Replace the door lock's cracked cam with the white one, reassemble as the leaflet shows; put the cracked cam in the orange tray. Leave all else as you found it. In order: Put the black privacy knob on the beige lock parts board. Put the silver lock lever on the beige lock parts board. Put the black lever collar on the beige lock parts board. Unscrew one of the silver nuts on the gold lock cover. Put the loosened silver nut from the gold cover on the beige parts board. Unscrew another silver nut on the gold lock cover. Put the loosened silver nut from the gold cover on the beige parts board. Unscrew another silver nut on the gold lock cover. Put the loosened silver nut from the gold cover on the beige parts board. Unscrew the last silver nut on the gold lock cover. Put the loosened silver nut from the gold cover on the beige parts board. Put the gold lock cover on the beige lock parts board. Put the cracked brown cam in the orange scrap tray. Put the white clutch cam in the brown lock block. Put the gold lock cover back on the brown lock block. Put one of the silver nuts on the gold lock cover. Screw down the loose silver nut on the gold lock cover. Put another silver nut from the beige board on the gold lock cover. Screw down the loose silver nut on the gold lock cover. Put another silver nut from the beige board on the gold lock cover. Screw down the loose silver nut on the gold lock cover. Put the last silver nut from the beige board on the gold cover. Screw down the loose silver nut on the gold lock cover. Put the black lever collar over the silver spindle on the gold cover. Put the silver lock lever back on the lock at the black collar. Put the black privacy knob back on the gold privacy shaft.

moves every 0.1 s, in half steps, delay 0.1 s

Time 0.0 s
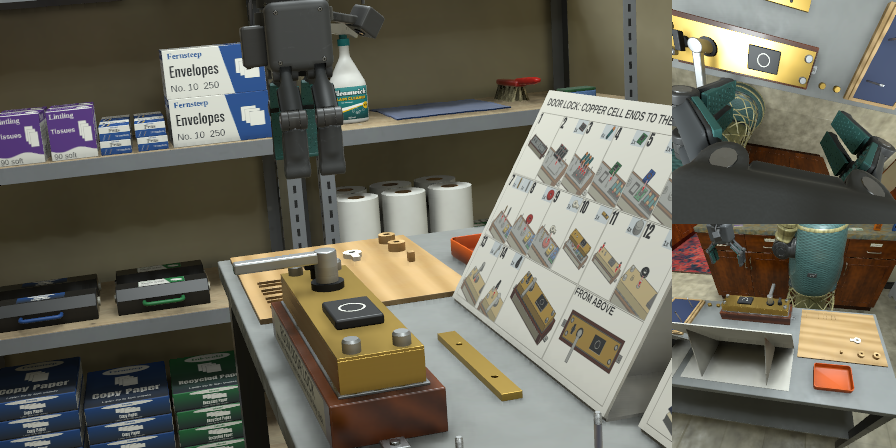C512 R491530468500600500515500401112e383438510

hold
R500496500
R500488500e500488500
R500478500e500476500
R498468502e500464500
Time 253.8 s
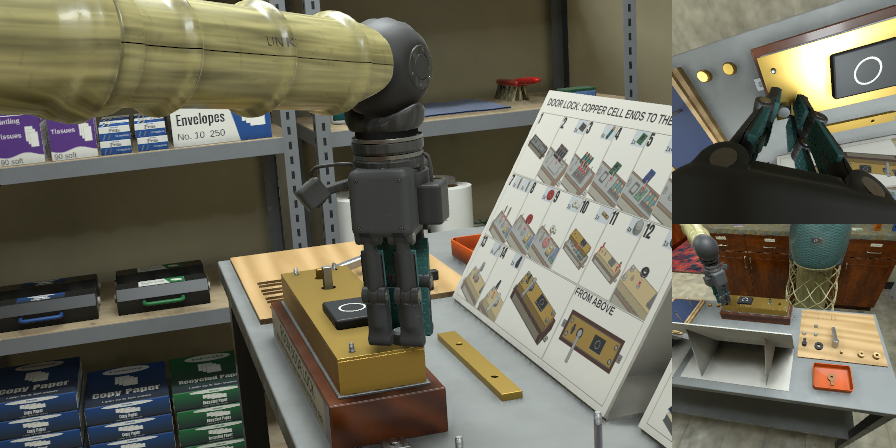C512 R510567461501600499513500599019e431494372

R500500500500400500500
R498500500500418500500e500502500
R498498502500458500500
R500500502500488500481
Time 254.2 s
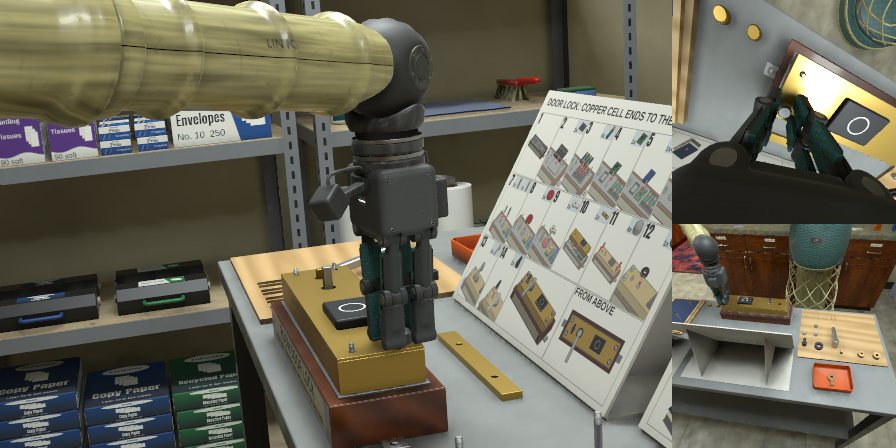C512 R510567461501600499458501591019e431495371

hold
hold
R500498500
R500498500500520500500
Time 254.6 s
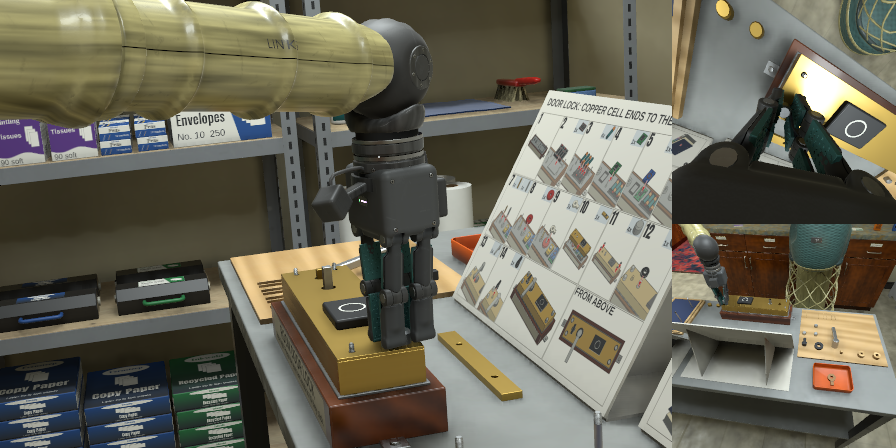C512 R510567461501600500459501591014e431495371

R500498500500560500500
R500498500500590500500e500502500
R500498500500602500500
R500498500498602500500
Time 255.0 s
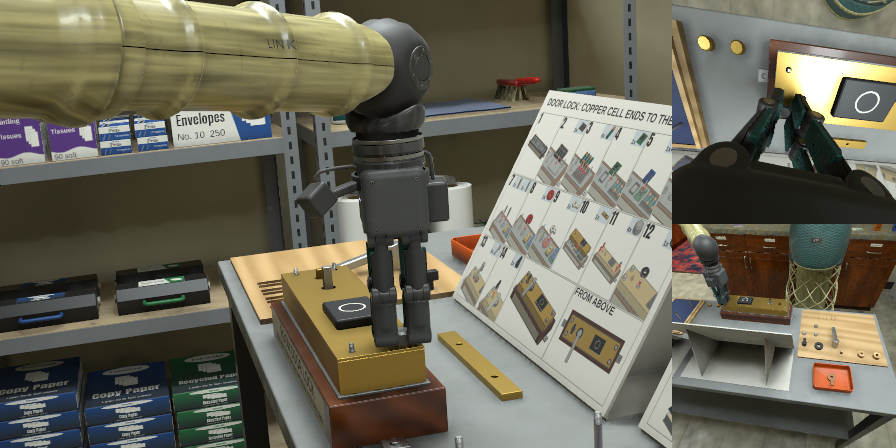C512 R510567461500600500514500599014e431495371

R500498500498602500500e502500502
R500498500498602498500
R500498500500602498500
R500498500500602500500e500500500
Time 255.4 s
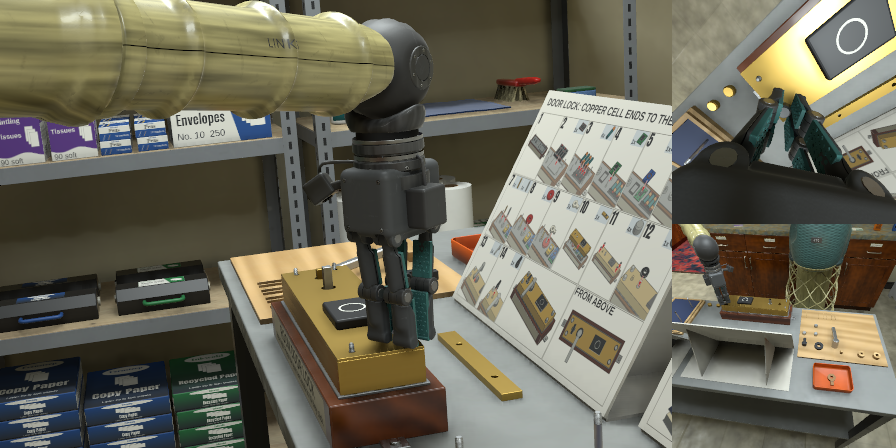C512 R510567461501600500579500562014e431494372

R500498500500602500500
R500498500500602500500
R500498500498602500500e500498500
R500498500498602500500
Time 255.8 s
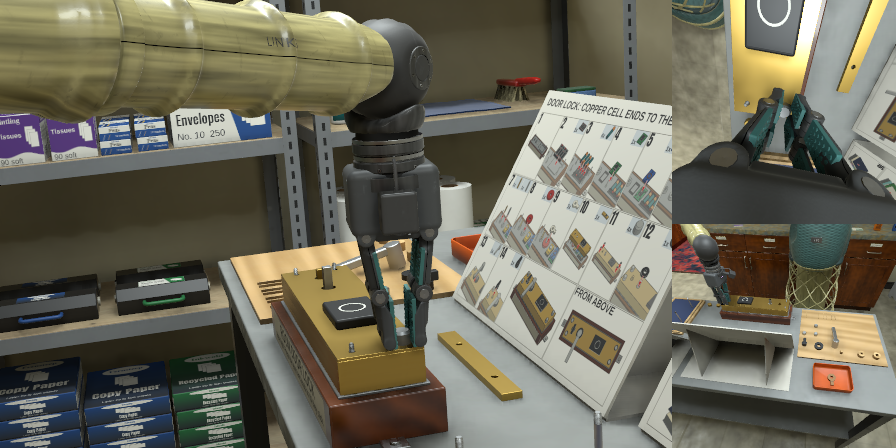C512 R510567461501600500599499490014e431494372

R500498500500602500500
R500498500500602500500e500498500
R500498500498602500500
R500498500498602500500e502500502
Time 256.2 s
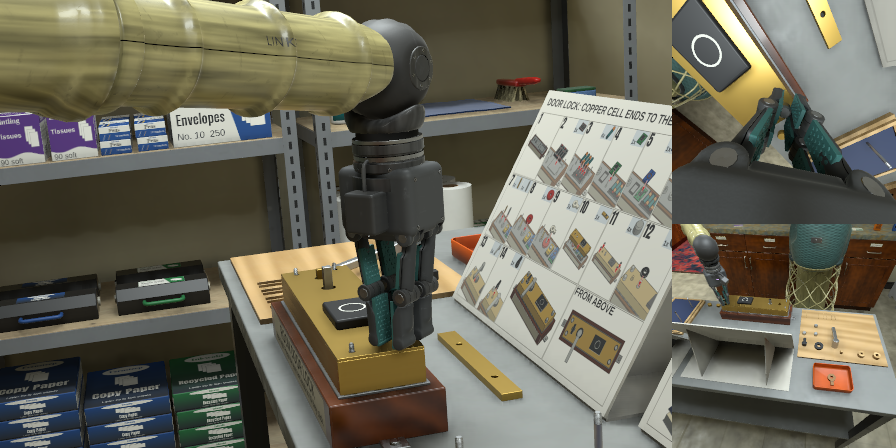C512 R510567461500600500557499418014e431493372

R500498500500602500500
R500498500500600500500
R500498500498602500500e502498502
R500498500498602500500
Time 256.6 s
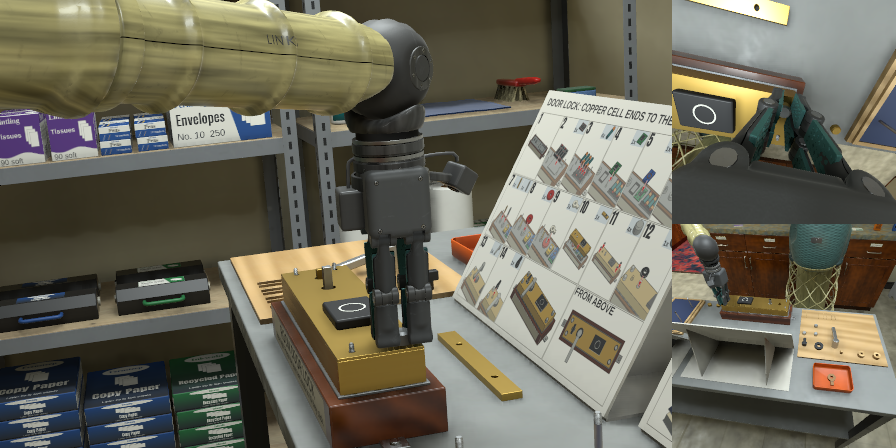C512 R510567461500600500494500400014e431493372

R500498500500602498500
R500498500500602498500e500502500
R500498500500602500500
R500498500500604500500
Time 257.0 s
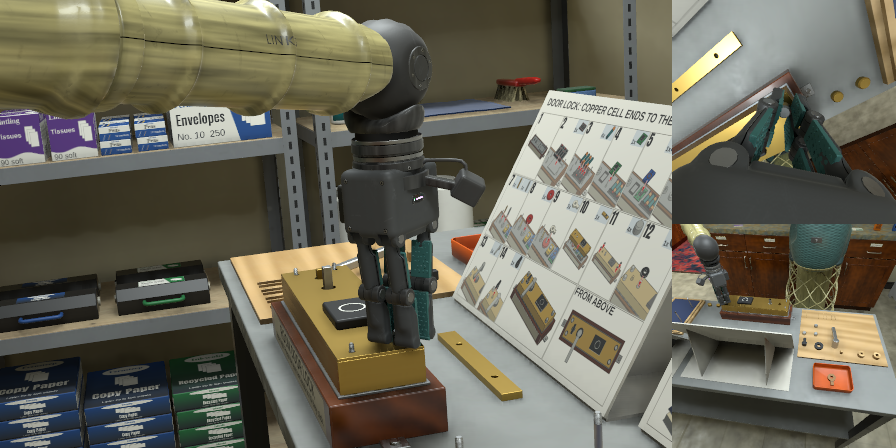C512 R510567461501600500427500432013e431493372

R500498500500602500500e503498504
R500498500498602500500
R500498500498600500500e500496500
R500498500500568500500
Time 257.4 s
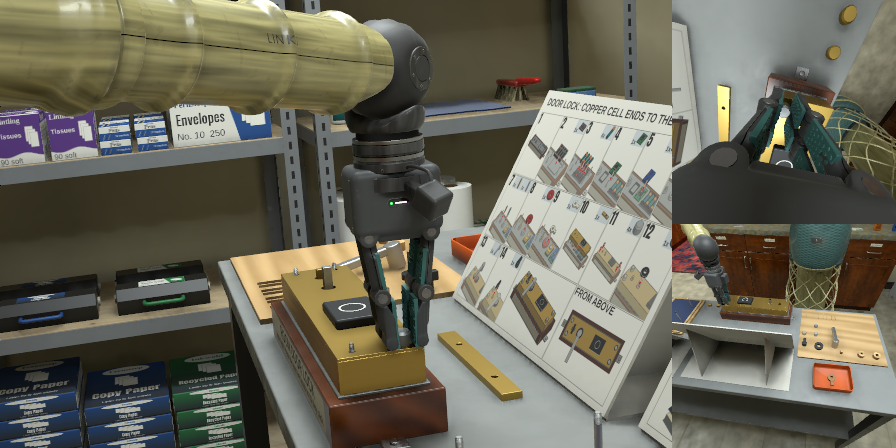C512 R510567461500600500400500502013e431492372

R500498500500526500500
hold
hold
R500498500500498500514
R500498500500488500506
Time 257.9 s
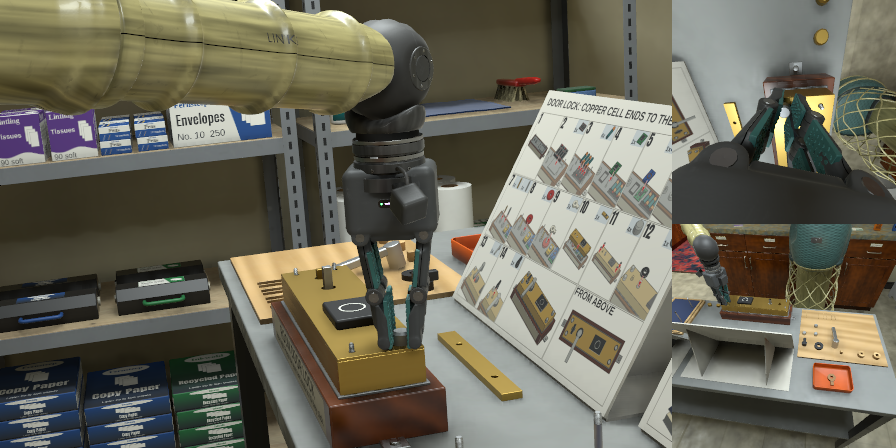C512 R510567461500600500401500513014e431492372

R500498500500454498500
R498498502500418500500e502504502
R498498502498400500500
R500500502500398500500
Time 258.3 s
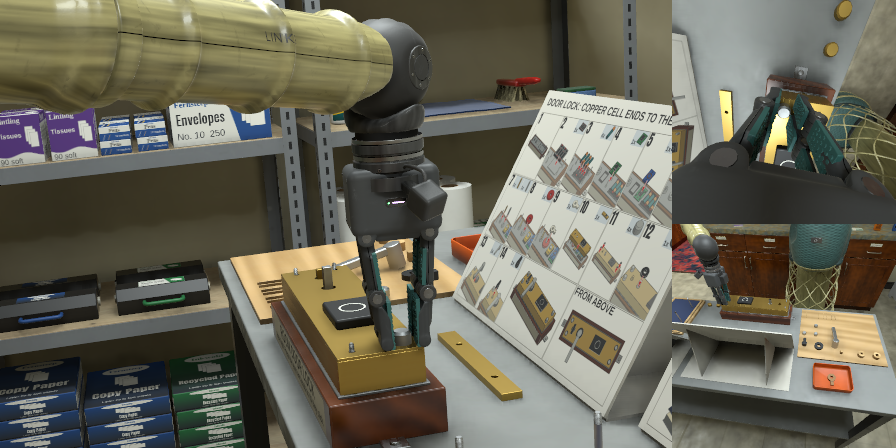C512 R510567461500600500404500471020e431492372

R500500502500400500500e500506498
R498498500500400500500
R498500500500398500500
R500498502500398500500e500502500
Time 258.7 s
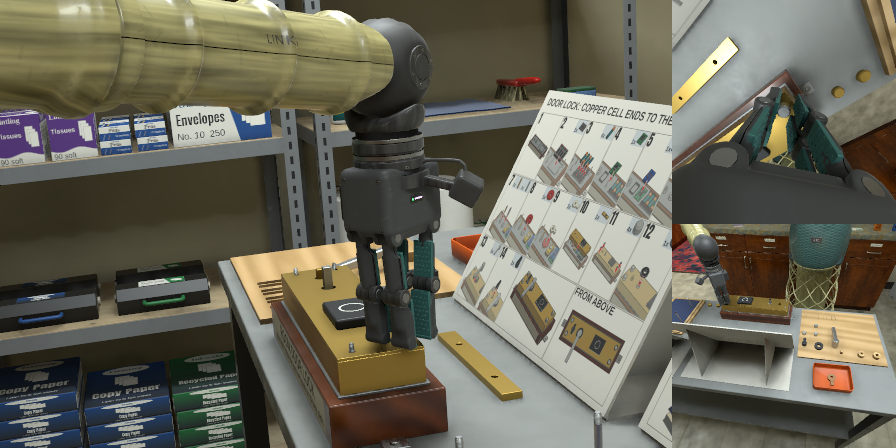C512 R510567461501600500450500413020e431493372

R500498502500398500500
R500500500500398500500
R500500500500400500500e502504502
R498500502500400500500
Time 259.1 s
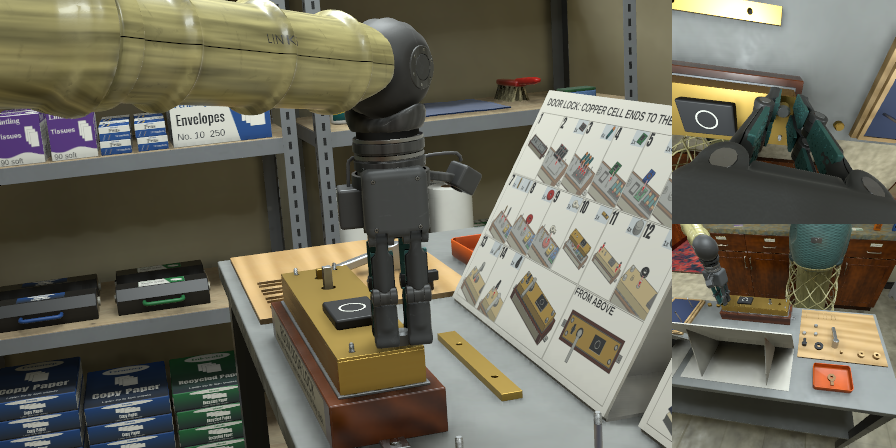C512 R510567461500600500533500406020e431493372

R498500502500398500500e502504502
R498498502500398500500
R500498500500398500500e502504502
R500498500500398498500
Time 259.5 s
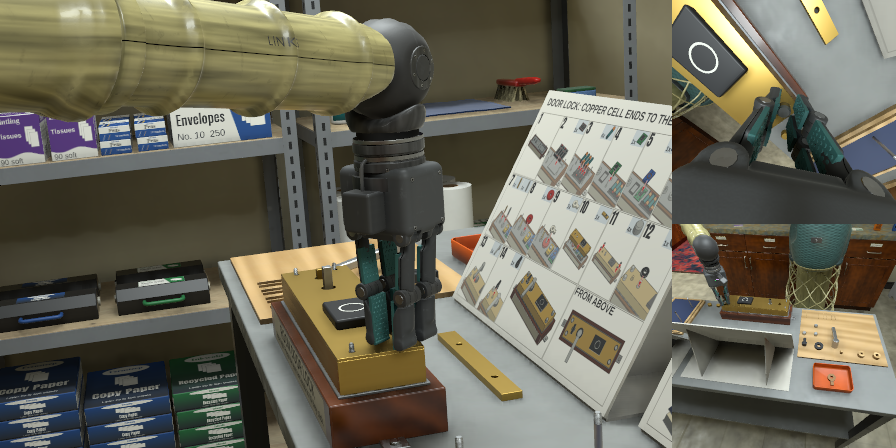C512 R510567461500600500584500446020e431494372

R498500500500398498500
R498498502500398500500e500502500
R500498502500400500500
R500500500500400500500e500504500
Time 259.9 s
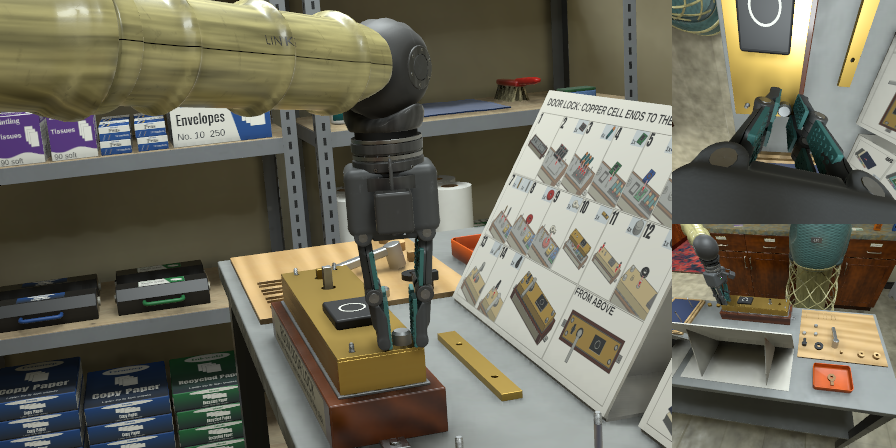C512 R510567461501600500598499520020e431494372

R500500500500398500500
R498500502500398500500e502504502
R498498502500398500500
R498498500500398500500e500504500
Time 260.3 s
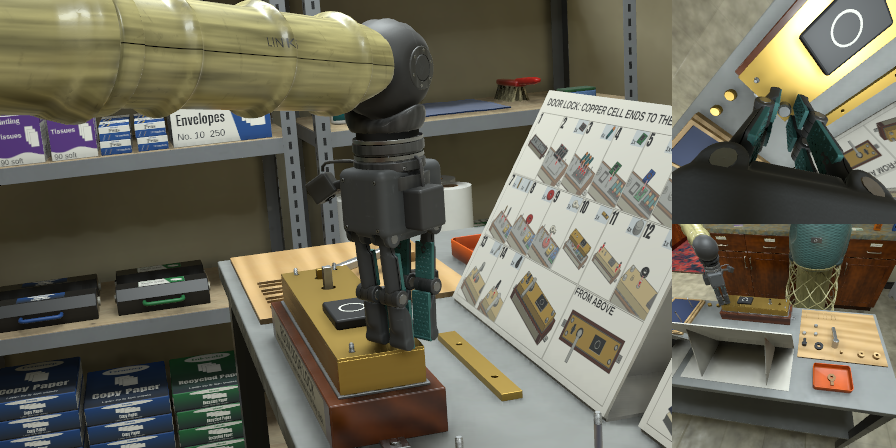C512 R510567461500600500549500587020e431494371

R500498500500398500500
R500500502500400500500e500506498
R500500502500398500500
R498500500500418500500
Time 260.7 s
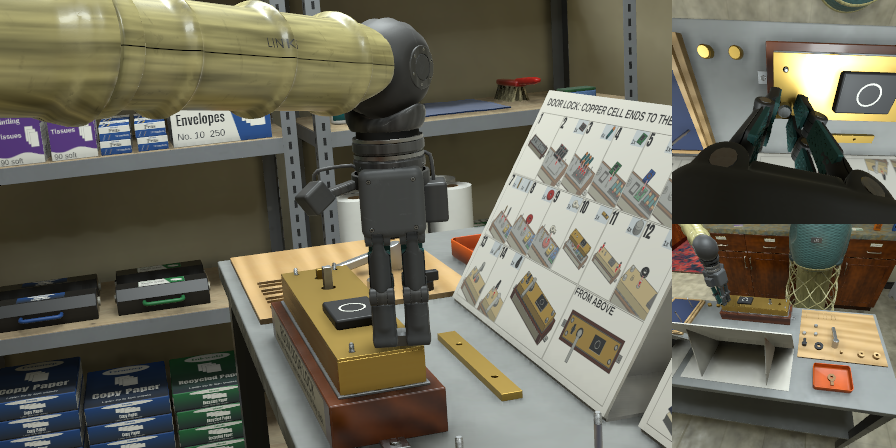C512 R510567461500600500485500599020e431495371

R498498502500458500500
R498498502500488500481
hold
R500500500
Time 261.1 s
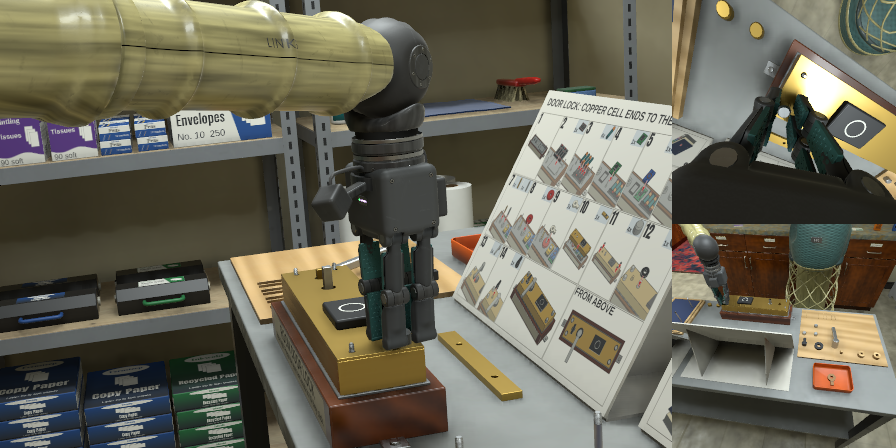C512 R510567461501600500457501590015e431495371

hold
R500500500500522500500
R500500500500562500500e500504500
R500500500498592500500
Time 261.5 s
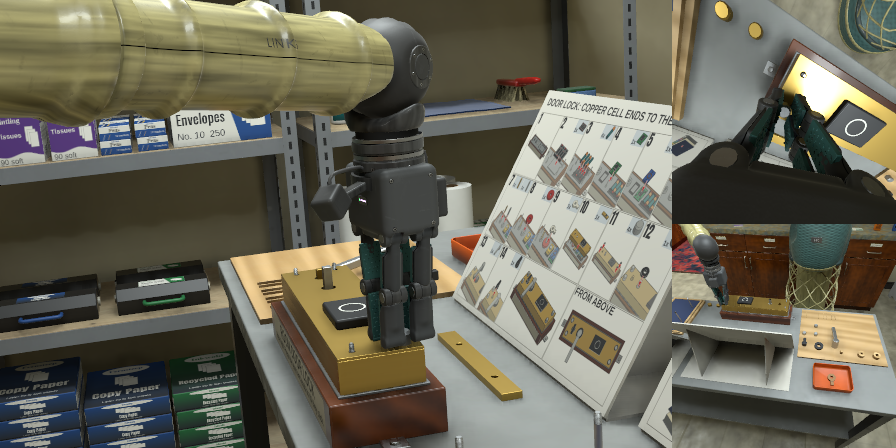C512 R510567461500600500477500597014e431495371

R500500500498602500500
R500500500498604498500e500500500
R500500500498604498500
R500500500500604500500
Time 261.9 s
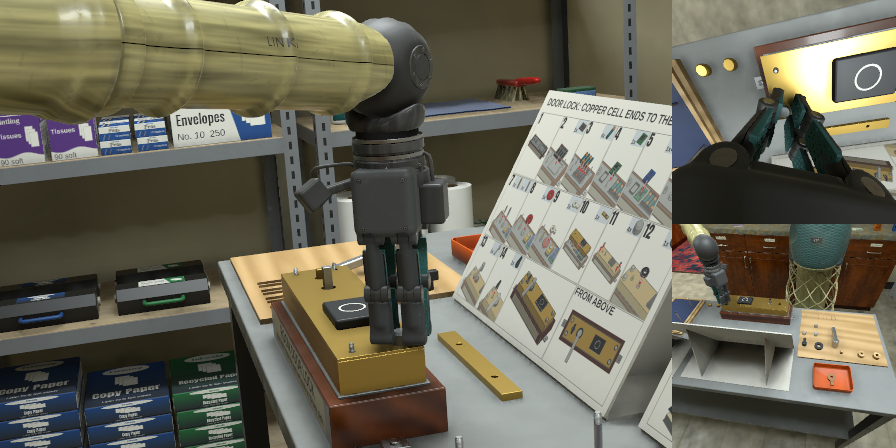C512 R510567461501600499543500590014e431494372

R500500500500604500500e500498500
R500500500500602500500
R500500500500604500500e500502500
R500500500498604500500
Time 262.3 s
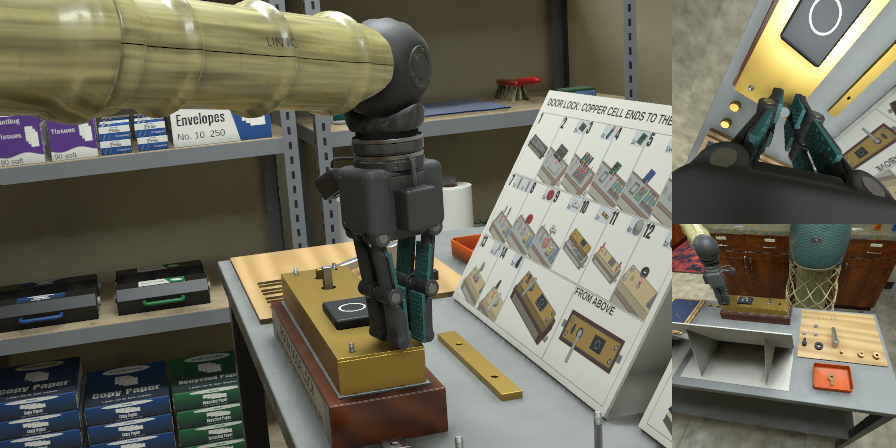C512 R510567461501600500594499534014e431494371

R500500500498604500500
R500500500500604500500e500500500
R500500500500604500500
R500500500500604500500e500500500
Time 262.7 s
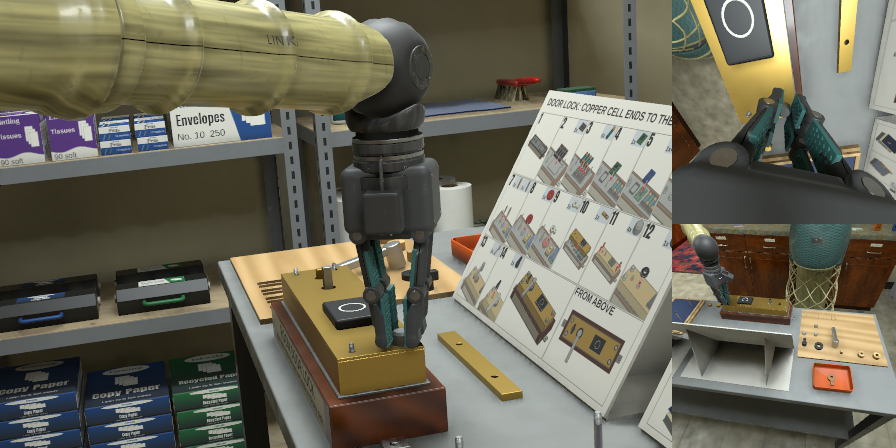C512 R510567461501600500591499458014e431494372

R500500500498604500500
R500500500500604500500e500502500
R500500500500604500500
R500498500500604500500
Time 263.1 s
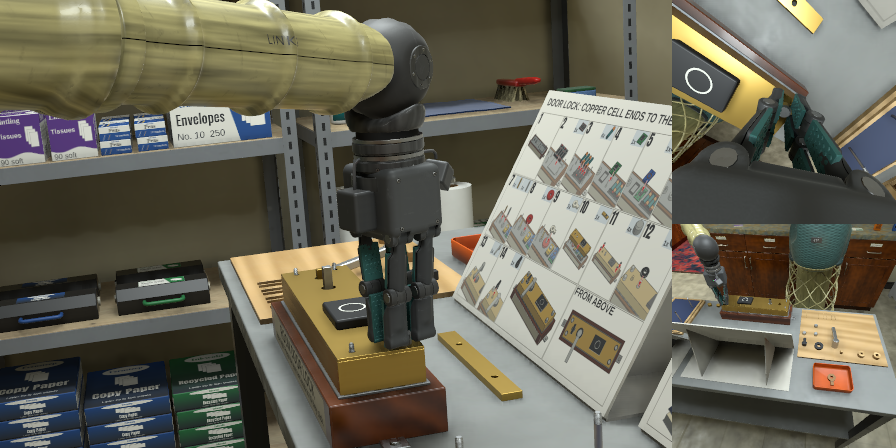C512 R510567461501600500526500403014e431493372

R500498500500604500500e498498498
R500498500500604500500
R500498500500604500500e500500500
R500498500498602500500
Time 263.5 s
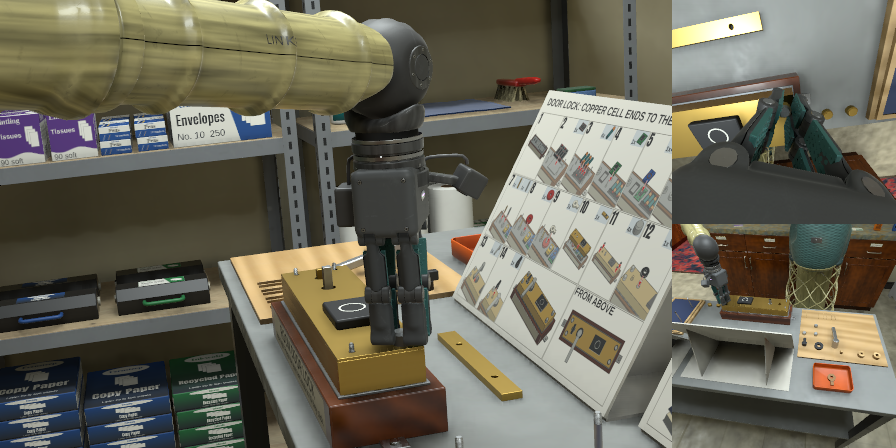C512 R510567461501600500459500409014e431493372

R500498500498596500500
R500498500500580500500e500500500
R500498500500556500500
R500498500500528500500
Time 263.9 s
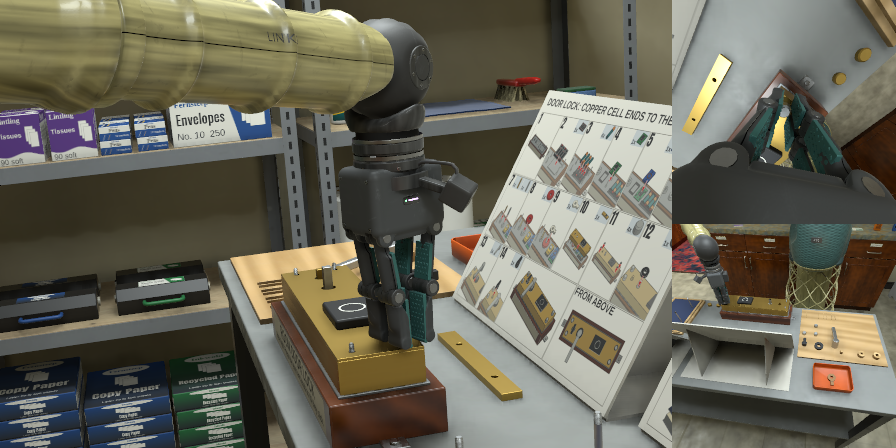C512 R510567461500600500412500452014e431493372

hold
hold
R500498500500500498514
R500498500500500500508
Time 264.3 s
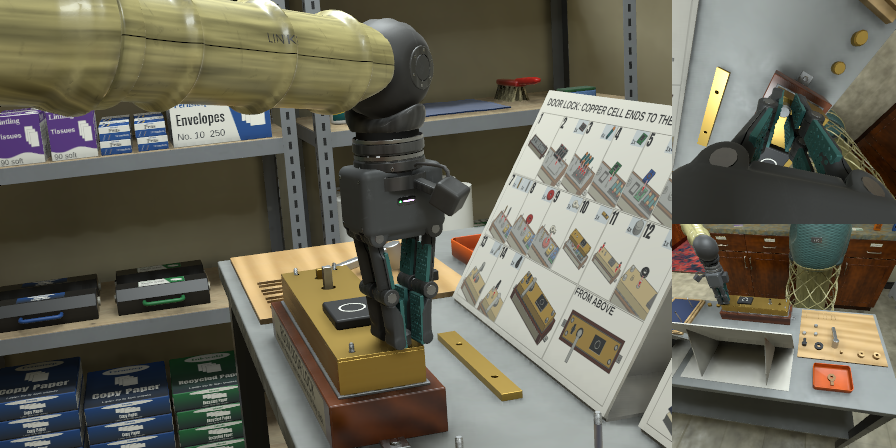C512 R510567461500600500409500458014e431492372

R500498500500500500500
R500500502
R498498502
R498486502
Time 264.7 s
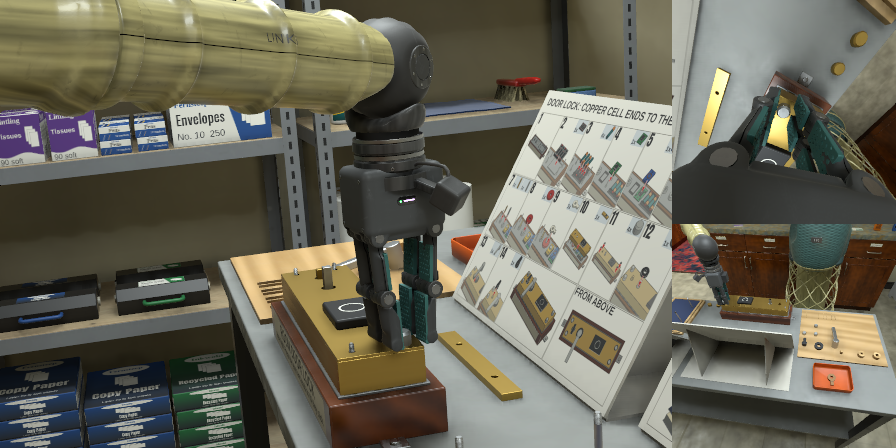C512 R510567461501600500409500458022e431492372

R498472502
R499452508500494500500
R499438518500486500506e505482507
R500440547500468500500e526480524
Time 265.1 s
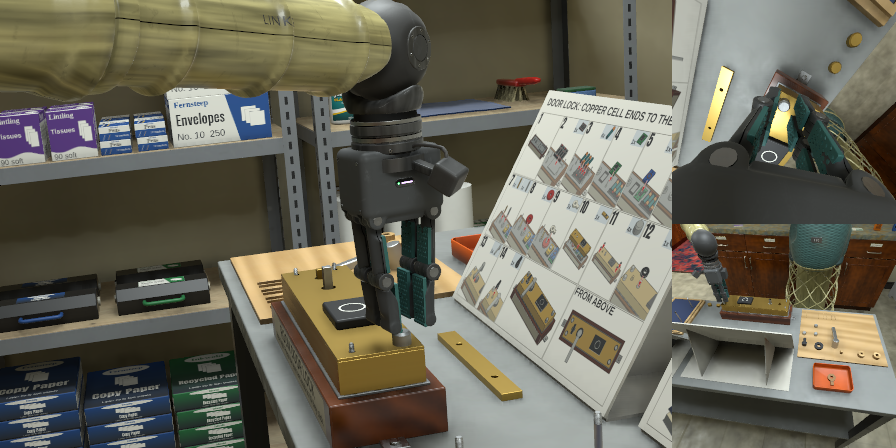C512 R510559462501600500411501455023e431489372

R498454573498448500500e543474538
R497472592498436500500e555478548
R498484598500430500500
R496496598500428502500
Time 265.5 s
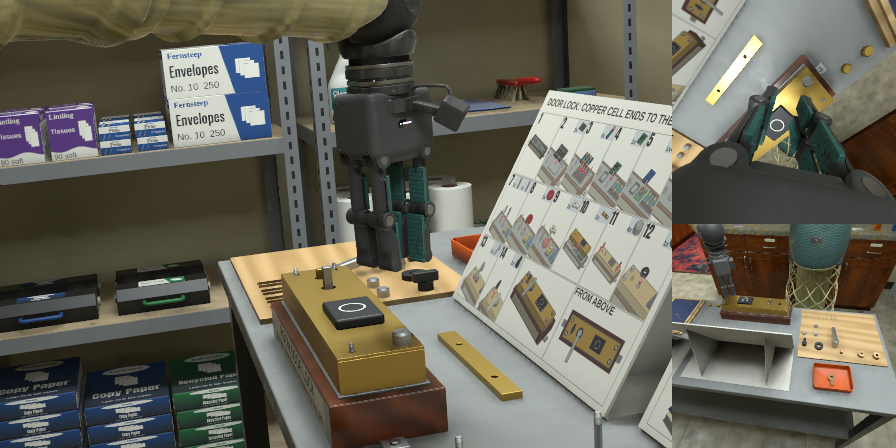C512 R510550478501600499435500424028e442485382

R496500598500428502500e558488559
R498506600502428500500e559498563
R498510600502428500500e555496562
R496512598500428500500e556496568
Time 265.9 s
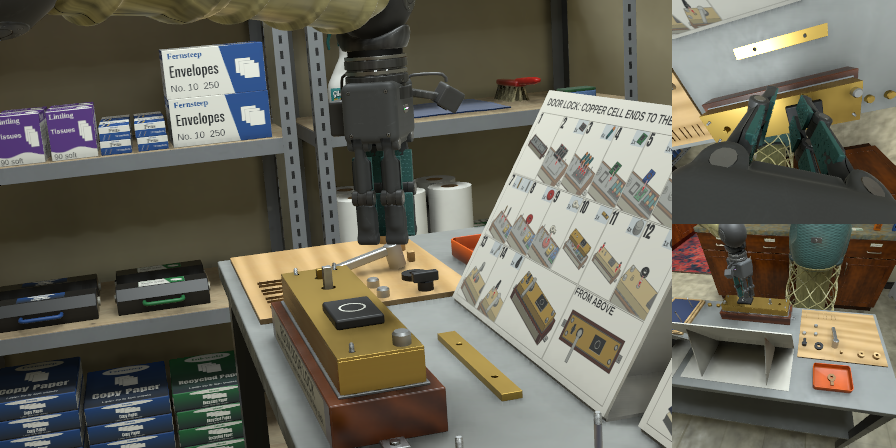C512 R509551499500600499484499401028e454482395

R496514598500430500500e554500570
R498520598502430500500e550504569
R498522596502430500500e549510573
R497524594502432500500e547512575
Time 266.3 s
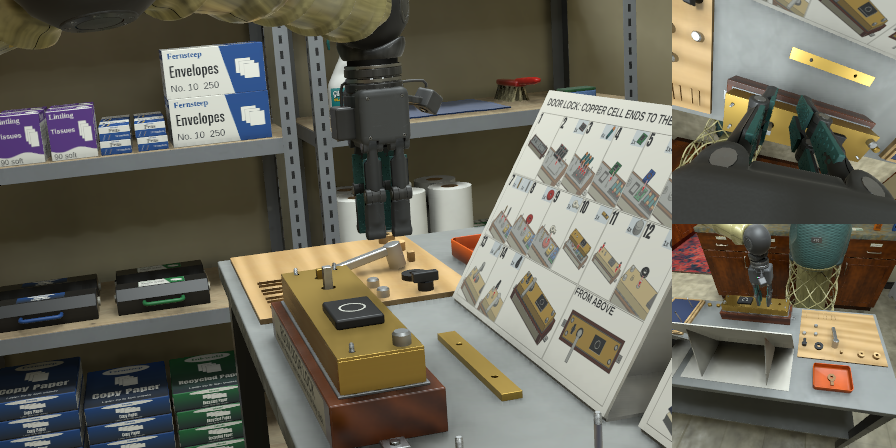C512 R509555520500600499537499407028e466483412

R495528594502430500500e546516580
R497532592502432500500e541518578
R497536592502434500500e540524581
R499540589502436498500e535522579
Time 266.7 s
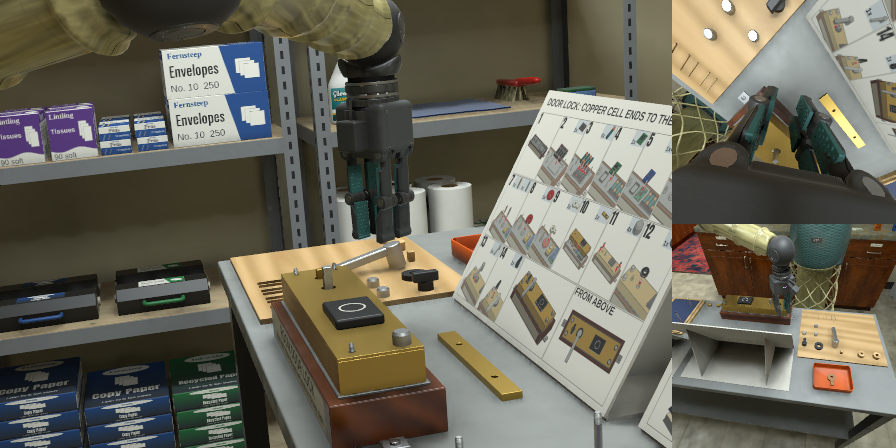C512 R508561541500600499578500437028e476487429

R496546586502438498500e533530580
R496554576500444500500e528536570
R498560561502454500500e522538561
R500556538502470498500
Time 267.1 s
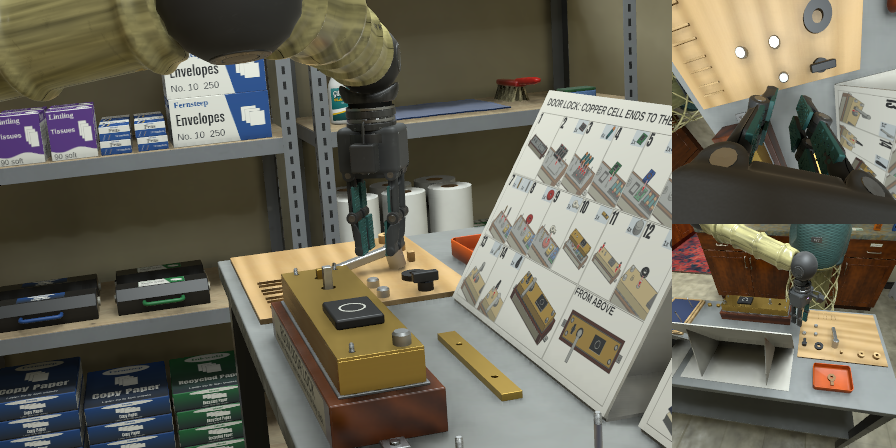C512 R508572558500600499597500477028e482494445

R501538516502486498500
R499520504
hold
hold
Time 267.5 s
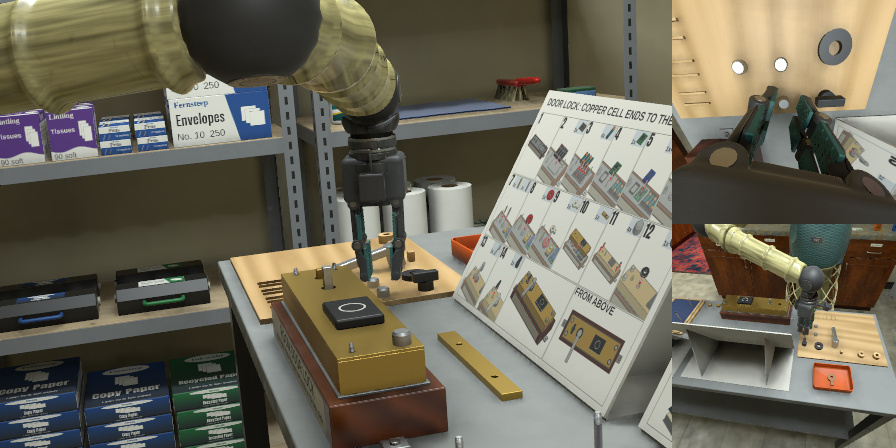C512 R508579562501600500599499487028e483496447

hold
R500510498
R500522498
R500530498e502522502
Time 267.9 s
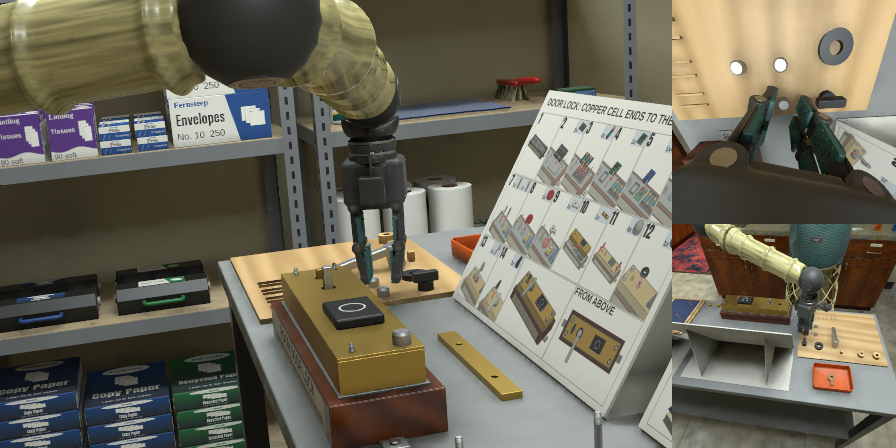C512 R508582562501600500599499487028e483497447

R500528500
R500518500
hold
hold
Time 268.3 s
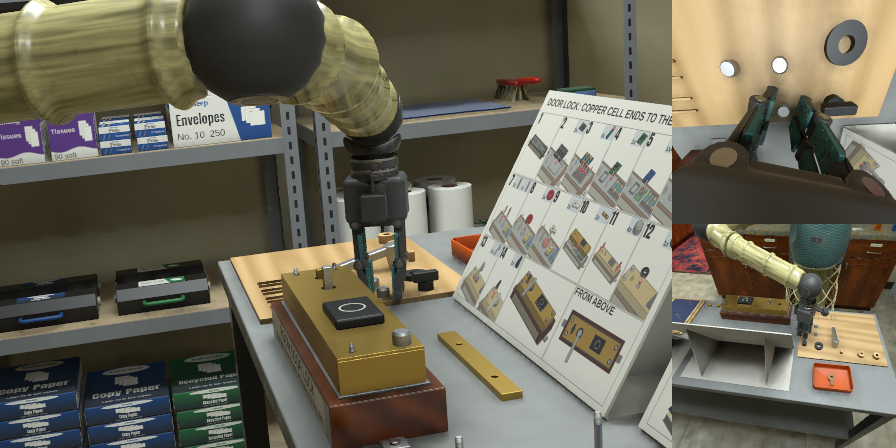C512 R508586562501600500599499487028e483500447

R498500500500500500482
hold
hold
hold
hold
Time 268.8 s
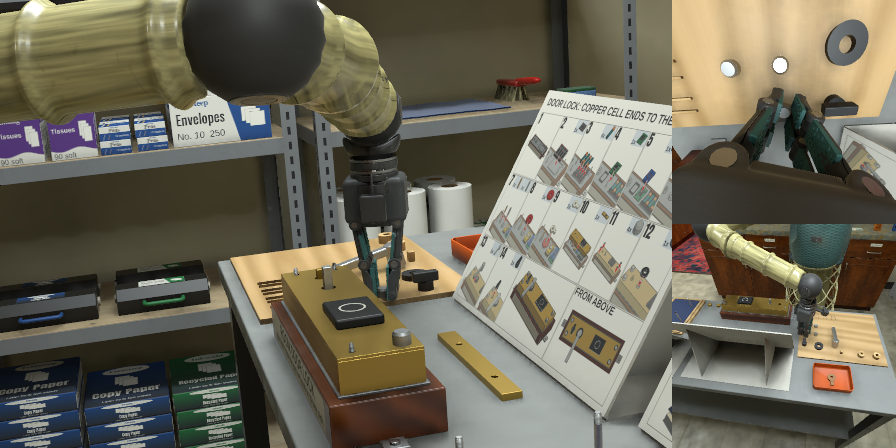C512 R508586562501600500599499487014e483500447

R500498502500500500495
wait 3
R500486498
R499472494500496500500
R498452476500486500500e491480473
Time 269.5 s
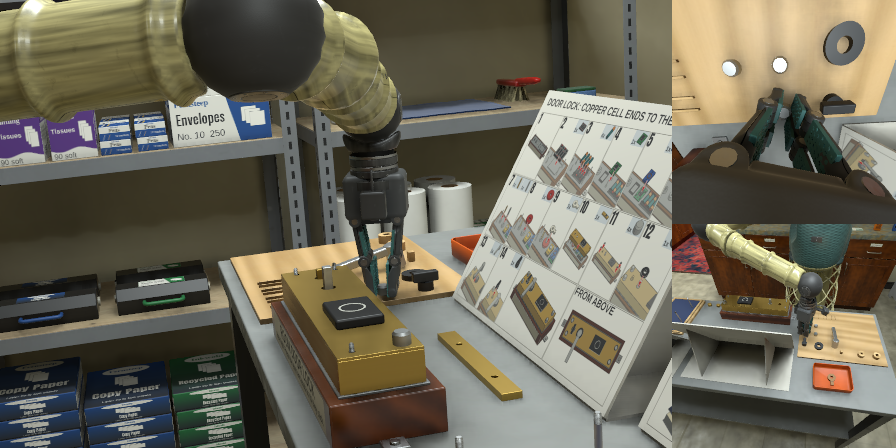C512 R508582561501600500599499489014e483498447

R495440456500474500500e484474452
R495438436500462500500e477470435
R494444426500454502500e471472426
R493452418498450502500e469480422
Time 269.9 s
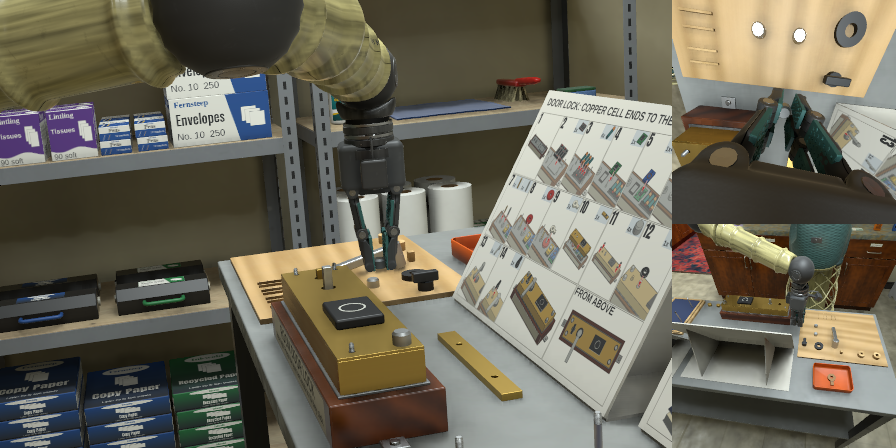C512 R507569547501600501598499519014e478492433

R492458414498448500500e467488420
R492462412500448500500e463492421
R491468410498446500500e458492420
R491472410498444500500e454494418
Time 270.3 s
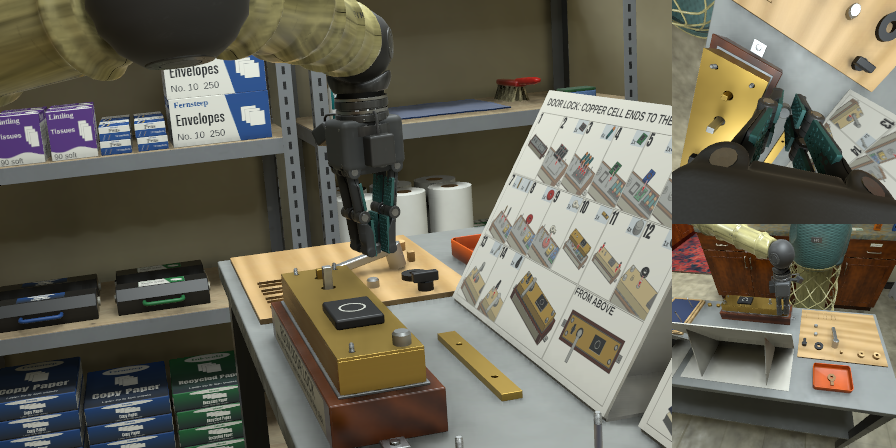C512 R505562530501600500586499551014e470490415

R493472410498444502500e452496421
R493474408498444502500e448498421
R493478408500444500500e445500424
R491482408500444500500e443508426
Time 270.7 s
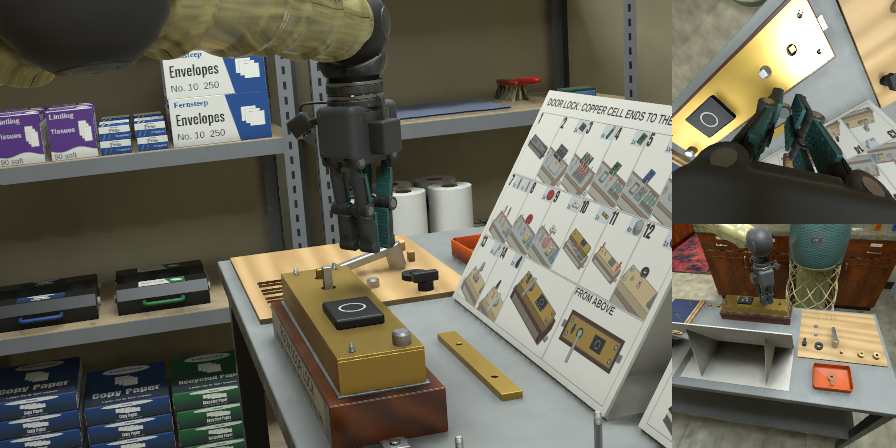C512 R503556507501600501553499585014e458489398

R491482408498444500500e442510429
R493484408498444500500e440510433
R491488406498442500500e436512434
R491494406498442500500e435516436
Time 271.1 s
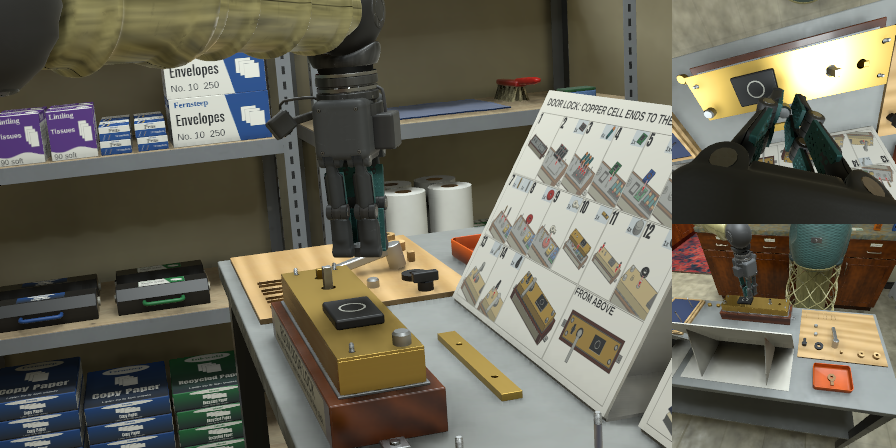C512 R501553490501600500518500598014e445492383

R493498406500442500500
R493504408500444500500
R491510410498444500500
R490524416498448500500
